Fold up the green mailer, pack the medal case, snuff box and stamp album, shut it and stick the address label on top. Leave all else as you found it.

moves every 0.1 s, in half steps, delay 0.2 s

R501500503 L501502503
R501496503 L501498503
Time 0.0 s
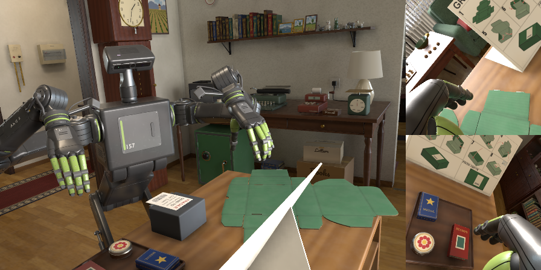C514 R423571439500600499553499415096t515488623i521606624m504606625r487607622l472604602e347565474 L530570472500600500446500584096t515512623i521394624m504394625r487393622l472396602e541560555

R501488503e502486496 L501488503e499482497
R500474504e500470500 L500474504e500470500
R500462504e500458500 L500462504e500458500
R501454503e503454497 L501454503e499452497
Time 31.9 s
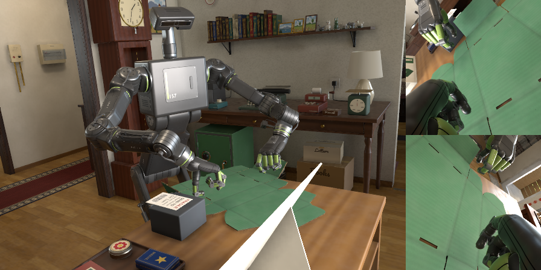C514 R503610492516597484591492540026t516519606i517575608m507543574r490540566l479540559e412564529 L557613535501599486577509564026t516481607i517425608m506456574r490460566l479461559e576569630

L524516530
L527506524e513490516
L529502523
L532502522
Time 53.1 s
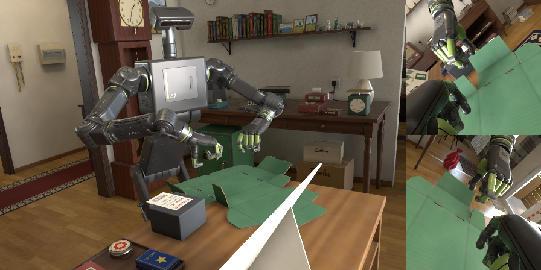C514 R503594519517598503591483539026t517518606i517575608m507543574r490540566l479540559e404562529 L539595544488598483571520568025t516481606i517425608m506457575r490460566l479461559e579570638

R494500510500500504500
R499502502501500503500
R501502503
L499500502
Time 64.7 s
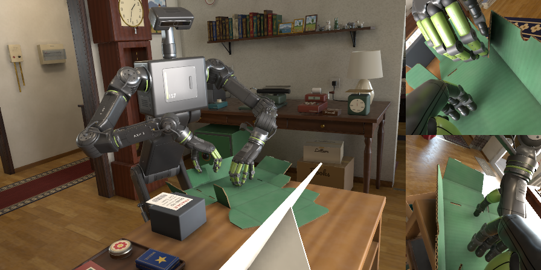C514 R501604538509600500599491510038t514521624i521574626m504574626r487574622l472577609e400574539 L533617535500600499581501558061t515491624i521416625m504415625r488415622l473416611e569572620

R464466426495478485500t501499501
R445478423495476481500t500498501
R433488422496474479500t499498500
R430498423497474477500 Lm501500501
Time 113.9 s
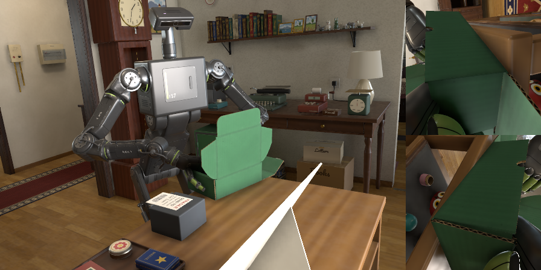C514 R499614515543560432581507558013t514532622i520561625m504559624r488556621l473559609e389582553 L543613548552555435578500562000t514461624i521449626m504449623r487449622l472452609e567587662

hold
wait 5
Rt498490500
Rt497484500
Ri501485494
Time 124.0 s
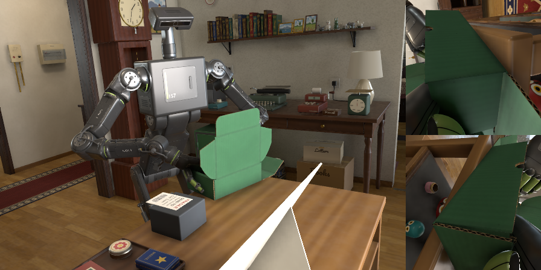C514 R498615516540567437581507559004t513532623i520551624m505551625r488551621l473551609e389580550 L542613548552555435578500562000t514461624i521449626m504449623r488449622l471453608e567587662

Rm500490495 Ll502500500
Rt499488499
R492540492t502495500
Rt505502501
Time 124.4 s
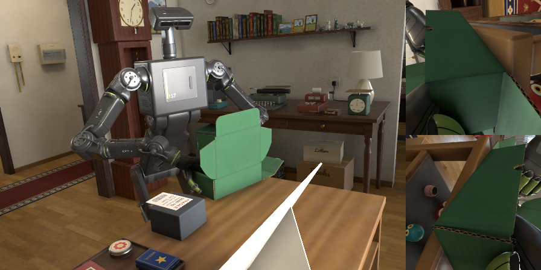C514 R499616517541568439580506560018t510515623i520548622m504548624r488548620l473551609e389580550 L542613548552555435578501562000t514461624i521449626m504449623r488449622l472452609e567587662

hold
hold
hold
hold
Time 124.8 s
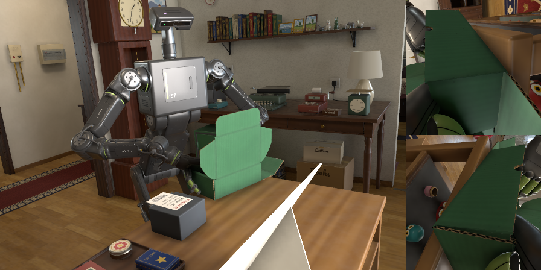C514 R499616517541568440579506560018t514515623i520548622m504548624r488548620l473551609e389579549 L542613548552555435578500562000t514461624i521449626m504449623r488449622l472452609e567587662

R493542491
R493544491
R492546492
R492548492
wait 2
R491548490
hold
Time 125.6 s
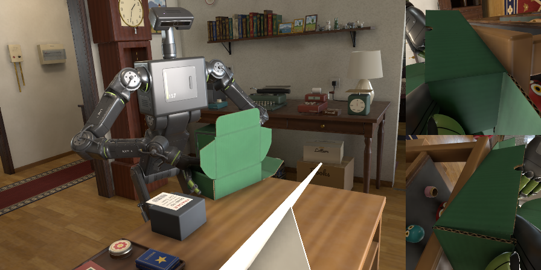C514 R499616517541569440579505561017t514515623i520547622m504547623r488548620l473551609e389579549 L542613548552555435578500562000t514461624i521449626m504449623r488449622l472452609e567587662

hold
R493542491t502519498i501503501m501500500r499502501l500499500
R493534491t503533493i500496498m501496498r500501500
R493524491t504540487i500490495m501493496r500499500
R494516493t503530489
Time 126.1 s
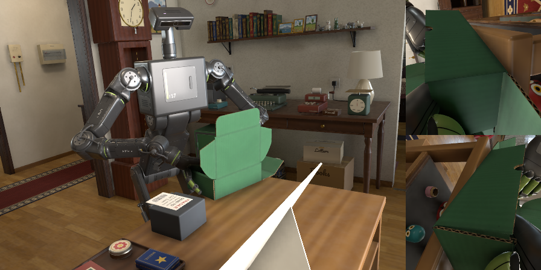C514 R498616517541569440579506560009t515525623i520550623m504549624r488549620l473550609e389579549 L542613548552555435578500562000t514461624i521449626m504449623r488449622l472452609e567587662

R496512494r500498499
R496508494i498488494m500491495r501497498
hold
R497506497
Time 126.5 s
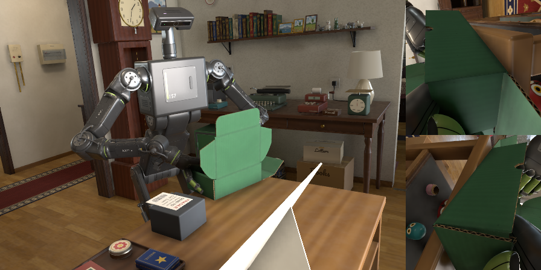C514 R498616516539568438580507559004t516531623i522550623m505550624r488550621l473550609e389580550 L542613548551555435578501562000t514461624i521449626m504449623r488449622l472452609e567587663

hold
hold
Lt506465481r501506497
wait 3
R497508497
R498514495
R498520495
R495526496
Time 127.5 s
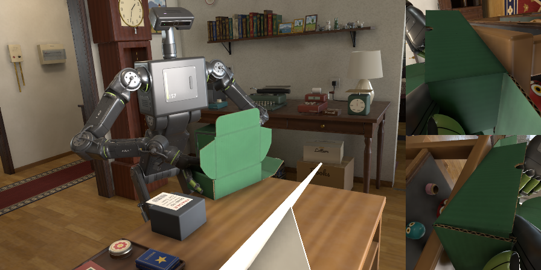C514 R498616516540568438580507559004t517531623i523550623m506550625r488550621l473550609e389580550 L542613548551555435578501562000t514461624i521449626m504449623r488449622l472452609e567587663

R495532496
R496536494i497489494r500498499
R495540496
R496542494
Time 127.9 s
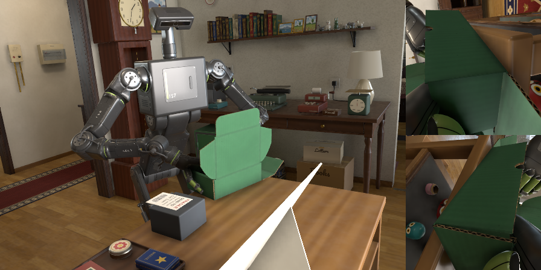C514 R498616516539568438581507559004t517531623i523550623m506550624r488550621l473550609e389580550 L542613548552555435578500562000t514461624i521449626m504449623r488449622l472452609e567587663

hold
hold
Rt496492500
Rt496488500
Rt496485500
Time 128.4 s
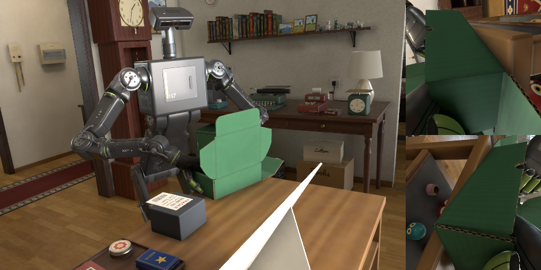C514 R498616516539568438581507559004t516531623i522549623m506550624r488550621l473550609e389580550 L542613548552555435578500562000t514461624i521449626m504449623r488448622l472452609e567587662

Rt498489500i498490495
Rt500497500
Rt503508501
R493540491
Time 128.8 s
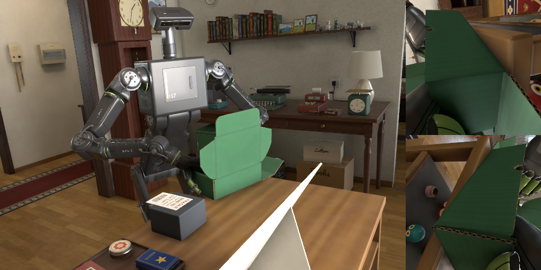C514 R498616517540569440580506560017t512516623i520547622m506547623r488548620l473550609e389579549 L542613548552555435578501562000t514461624i521449626m504448623r488448622l472452609e567587662

hold
Rt502506499
Rt503509498
Rt504512497
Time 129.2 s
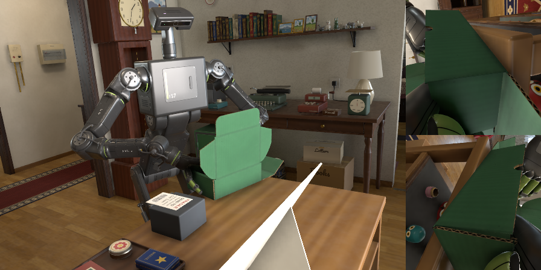C514 R498616517540569440580506560010t514522624i519547622m506547623r488548620l473550609e389579549 L542613548552555435578501562000t514461624i521449626m504448623r488448622l472452609e567587662

Rt504513496
Rt500499499
Rt497481502
Rt497481502
hold
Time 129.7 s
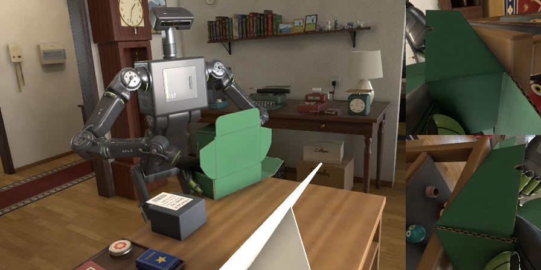C514 R498616517540569440580506560005t516527622i519547622m506547623r488548620l473550609e389579549 L542613548552555435578501562000t514461624i521449626m504448623r488448622l472452609e567587662

Rt498490500
Rt498492499
hold
hold
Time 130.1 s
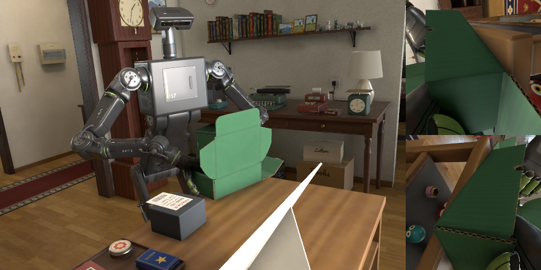C514 R498616517540569440580506560025t513507624i519547622m506547623r488548620l473550609e389579549 L542613548552555435578501562000t514461624i521449626m504448623r488448622l472452609e567587662

hold
hold
R493540491
R493542491 Lt507464481l501500500
hold
R493544491
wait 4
R493538491490504498500
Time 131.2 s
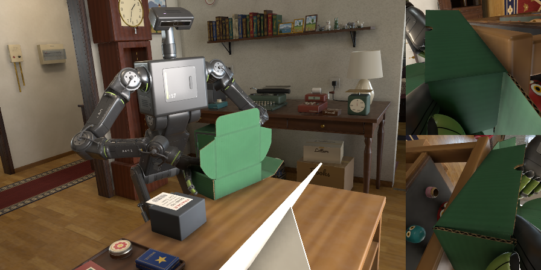C514 R498616517540569440580506560031t511501623i519547622m506547623r488548620l473550609e390579549 L542613548552555435578500562000t514461624i521449626m504448623r488448622l472452609e567587662

R492530488487504501500
R492524488486502503500
R490520487486504503500
R490516487486504503500
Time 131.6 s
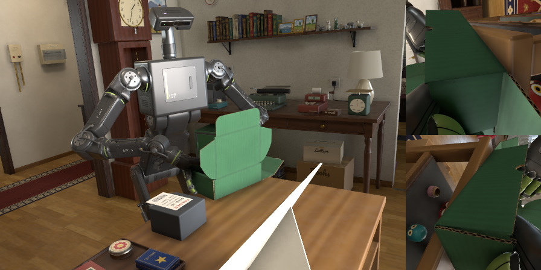C514 R498616517539569439579509560032t511500623i519548622m506548623r488548620l473550609e390579549 L542613548552555435578501562000t514461624i521449626m504448623r488449622l472452609e567587662

R490516487485504505500t501508501
R490516487484506506500
R491516485486506507500t501508500
R491516485487506505500t501508500
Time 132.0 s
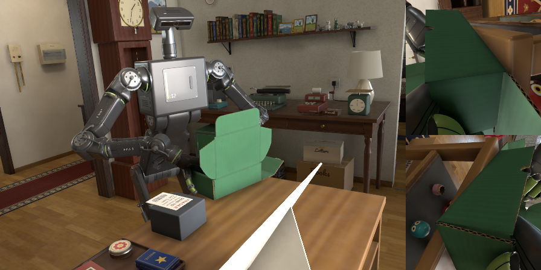C514 R498616517537567436578514561031t511503623i519550623m506549624r488548620l473550609e390579549 L542613548552555435578501562000t514461624i521449626m504448623r488448622l472452609e567587663

Rt501508499
Rt501508499i501487494
R494514484
hold
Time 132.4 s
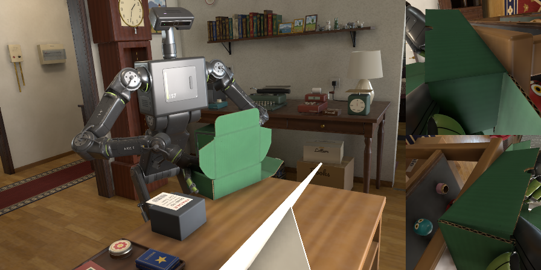C514 R497616517536567435577517561022t513513623i519550623m506550624r488548620l473550609e390580549 L542613548551555435578501562000t514461624i521449626m504448623r488448622l472452609e567587663

hold
R493518486
R493524486
R493530486
R491534485
R493538486493508501500
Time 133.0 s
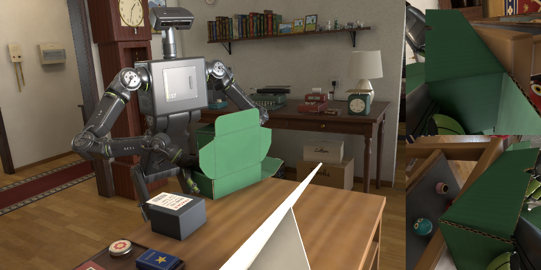C514 R497616517537566435578517561018t513517622i520551623m506550624r488548620l473550609e390580549 L542613548551555434578501562000t514461624i521449626m504448623r488448622l472452609e567587663

R493540486494508500500
R495542487495508496500t499490502
R495542487496508494500t499489502
R495542487496506494500t499490501
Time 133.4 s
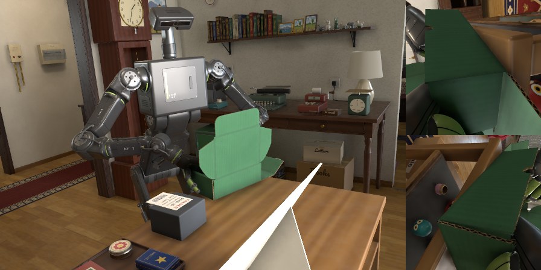C514 R498616517537567436578516561017t513517622i520550623m506549624r488548620l473550609e390579549 L542613548552555435578500562000t514461624i521449626m504448623r488448622l472452609e567587662

R496544488496506494500t500492500
R496542488497506492500t500494499
R496542488498506490500t500499499 Lm500507497r501506497l502500500
R496542488498506490500
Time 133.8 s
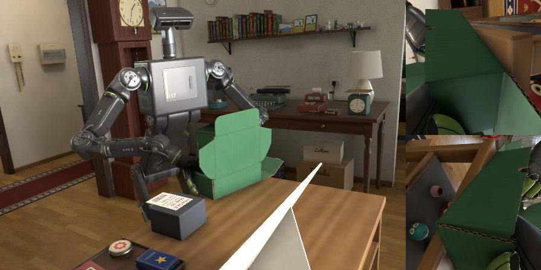C514 R498616517539568438579510561028t512504624i520547622m506547623r488548620l473550609e390579549 L542613548552555435578500562000t514461624i521449626m504448623r488448622l472452609e567587662

R498544490498504490500
R498542490498504490500
R498542490498504490500
R499542491498502488500
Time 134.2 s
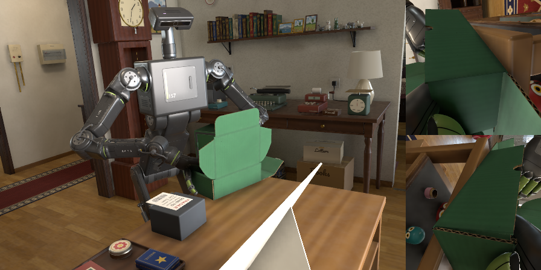C514 R498616518541569441580504560028t512502623i520545621m506545622r488548620l473550609e389579549 L542613548552555435578500562000t514461624i521449626m504448624r488448622l472451609e567587662

R499542491498502488500t501508500
R499544491496502490500
Rt501508500
Rt501508499
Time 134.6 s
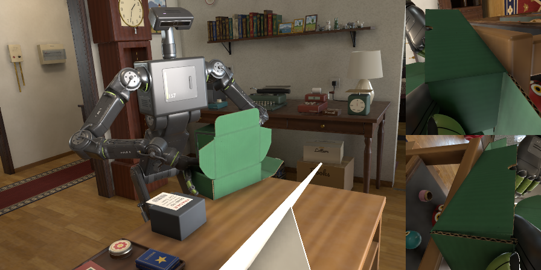C514 R499616518543570443581498559024t512504623i520543620m506544622r488548620l473550609e388578549 L542613548552555435578501562000t514461624i521449626m504448624r488448622l472451609e567587662

Rt501508499
R499544491492500492500t501506499
hold
hold
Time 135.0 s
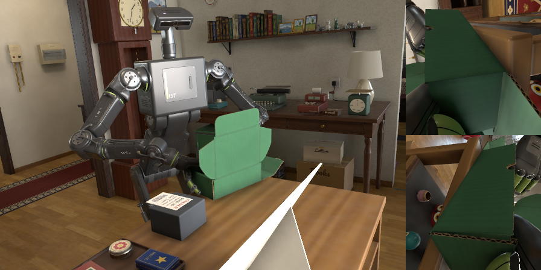C514 R499616518544570443581497559013t513515622i520543620m506544622r488548620l473550609e388579549 L542613548552555435578500562000t514461624i521449626m504448624r488448622l472451609e567587662

R499538491t502513500i501507503m499504502r499500502
R499528491495500496500t503526496i500500501m499501500
R499518491497500497500t504535491i500494497m499497499
R503510493500498496500i499491495m500495497
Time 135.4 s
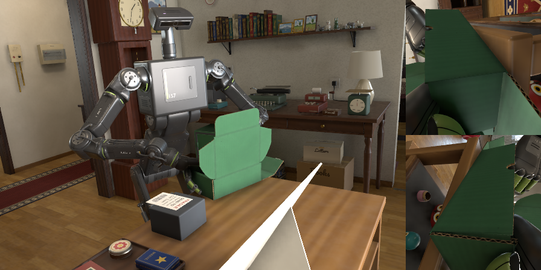C514 R499616518544570443581497559009t514520622i520544621m505545622r488548620l473550609e388578549 L542613548552555435578501562000t514461624i521449626m504448624r488448622l472451609e567587662

R504506495502496496500t504532488i498486494m501490496r501495497l500499500
R504504495504496500500m501489496r501494497 Li497522490m501507496r501505498
R504502495510496502500
R504502495516496504500t505532488i499486493r501495498
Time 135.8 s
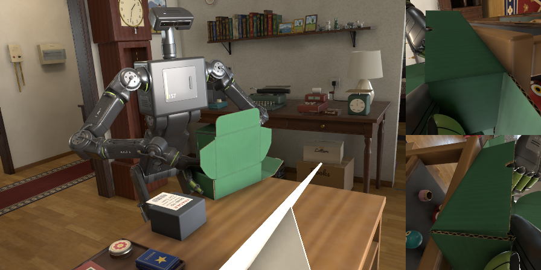C514 R498616517542572445581498558004t514528623i519546622m504547623r487549622l472550609e389578548 L542613548552556435578500562000t514461624i521449626m504449623r488449622l472452609e567587663

R502504494514496504500
R502506494511494500500
R502508496508494497500
R502508496506494496500
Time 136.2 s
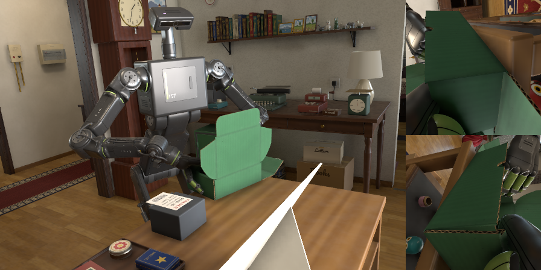C514 R499616517541578452579495561003t514527623i520545623m505546624r487547621l473549609e390576545 L542613548552555435578500562000t514461624i522450626m505449623r488449622l472452609e567587663

R502506496506496496500
hold
Rt504533487i499485492m500489494l500498499
hold
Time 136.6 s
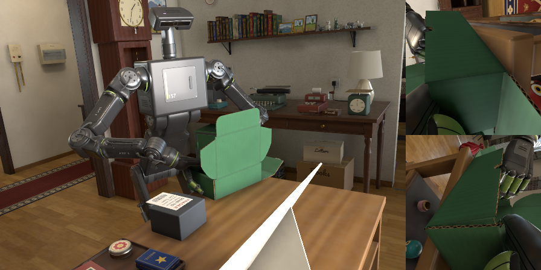C514 R498616517545578457576491564004t514527623i520545623m505546625r487547621l472549609e390575545 L542613548552555435578501562000t514461624i522450626m505449623r488449622l472452609e567587663

hold
R502510496501500498500
R502516496498500495500
R502522496494502493500
R502528496492502492500m500489493r501497499l501499500
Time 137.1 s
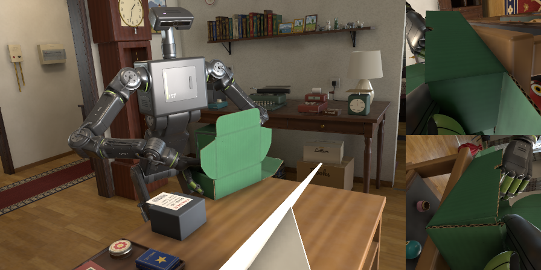C514 R499616517547577456576491564003t514527623i520545623m505546625r487547621l472549609e390575545 L542613548552555435578501562000t514461624i522450626m505449623r488449622l472452609e567587663

R502534496492500492500i499487493m500491495r501495498
R502538496490498492500
R502540496488498488500
R502542496486498486500
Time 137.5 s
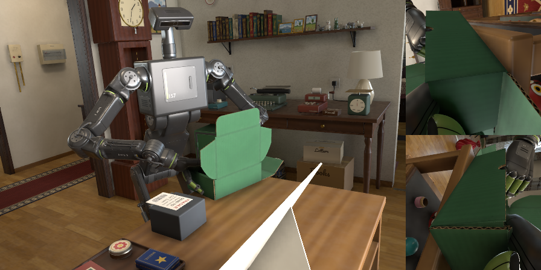C514 R499616517549573452577491564003t514527623i520545623m504546625r487547622l472549610e388576547 L542613548552555435578501562000t514461624i522450626m505449623r488449622l472452609e567587663

R502540496485496485500
R501540498
R501540498500502485500
R500540500
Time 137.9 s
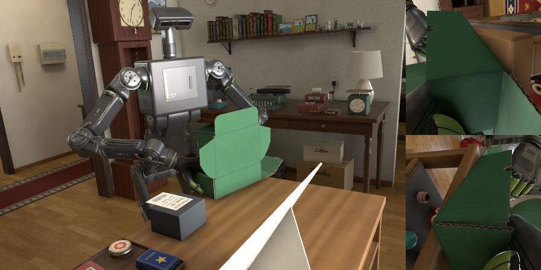C514 R499615517550568447575497566003t518528623i520546624m503546625r487547622l473548609e388576547 L542612549552555434578501562000t514461624i522450626m505449623r488448622l472452609e567587663

R500538500
hold
hold
R501538503
R502538505
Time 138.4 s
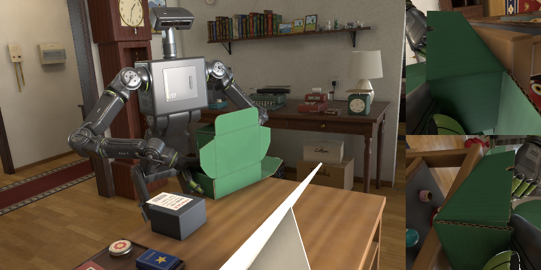C514 R499615516549568446575498566003t519529623i520547624m503547625r487547622l473548609e388576547 L542613549552555434578501562000t514461624i522450626m505449623r488448622l472452609e566587662

hold
R504536506
hold
hold
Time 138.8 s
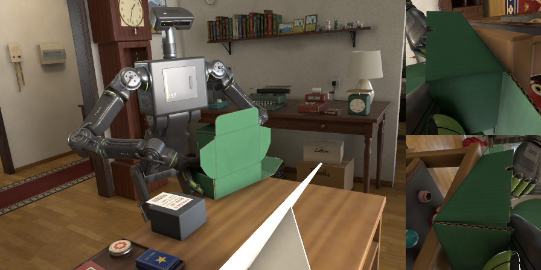C514 R499615516549569447575497566003t518528623i520546624m503547625r487547622l473548609e388576547 L542613549552555434578501562000t514461624i522450626m505449623r488448622l472452609e567587662

R502536505
Lt507464480i497521490m500506497r500504498
hold
hold
Rt494489500i499485492
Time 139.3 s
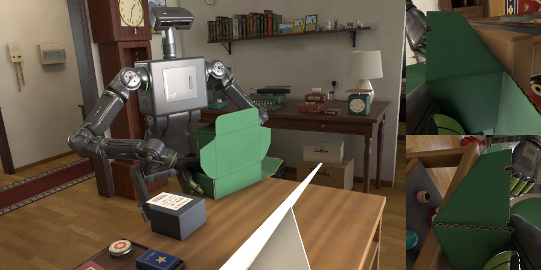C514 R499615516549569447576496565003t518528623i520546624m503547625r487547622l473549609e388576547 L542613549552555435578501562000t514461624i521450626m504449623r487448621l472452609e567587663

Rt493481500
Rt493480500
Rt497487500
Rt500501500
Rt501509500
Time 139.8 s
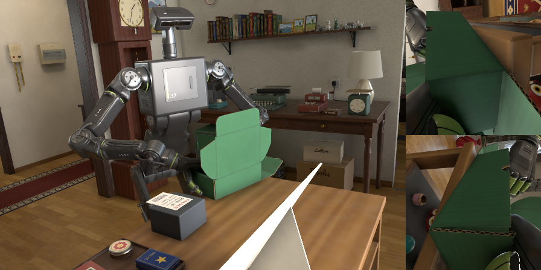C514 R500616517551570449576491564017t511510624i520541621m504542623r488544620l473548609e388577548 L542613549552556435578501562000t514461624i521450626m504449623r487448622l472452609e567587663

hold
hold
hold
hold
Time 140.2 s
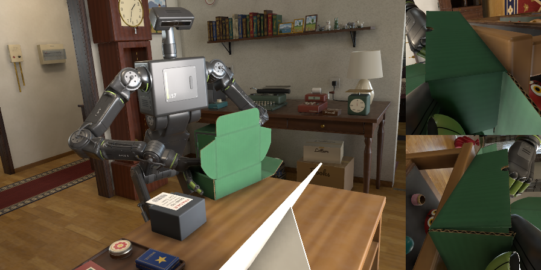C514 R500616517551569449576491564010t512516624i520540621m504542623r488544620l473548609e388577548 L542613549552556435578501562000t514461624i521450626m504449623r487448622l472452609e567587663

R494536500
R494540500
R494542500
R493544501
hold
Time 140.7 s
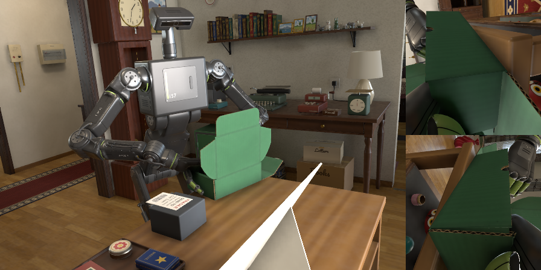C514 R500616517551569449576491564009t512517624i520540621m504542623r488544620l473548609e388577548 L542613549552556435578501562000t514461624i521450626m504448623r487448622l472452609e567587663

hold
hold
R495544502
R495546502
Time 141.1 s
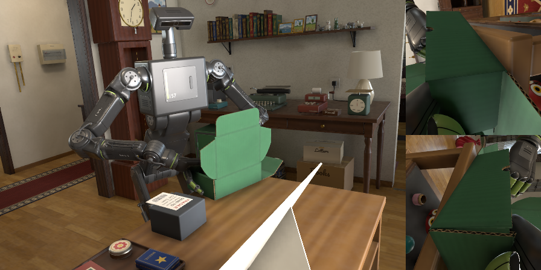C514 R500616517551569449576492564009t512517624i520540621m504542623r488543620l473548609e388577548 L542613549552556435578501562000t514461624i521450626m504448623r487448622l472452609e567587662

R497548503
Rt502502500
hold
hold
